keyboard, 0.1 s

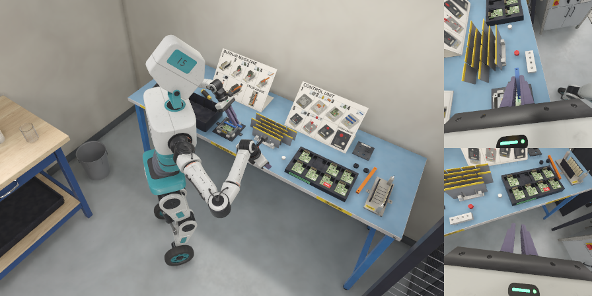R 281 1300 1068, 50 82 27, 48 0 -88, 15. L 137 1381 1456, 49 81 -32, -55 1 -83, 11. Base. Camera 1505, 3 74 67, 100 -4 0

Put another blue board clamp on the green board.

L> a15 f9 w14 x11
